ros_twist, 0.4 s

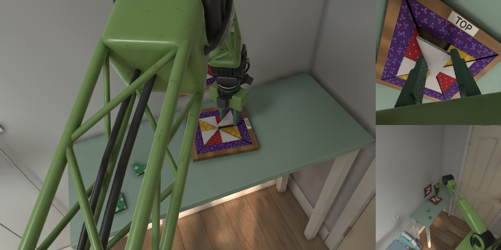R 997 -263 37, 0 1 -100, -63 -78 0, 39. Base. Camera 333 -200 759, 67 8 -74, -2 -99 -12

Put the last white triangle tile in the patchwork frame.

twist: {linear: {x: 0.017, y: -0.014, z: -0.012}, angular: {x: -0.01, y: 0.00, z: 0.00}}
gripper: {position: 0.030}
cmd_vel: {linear: {x: 0.000, y: 0.000}, angular: {z: 0.000}}
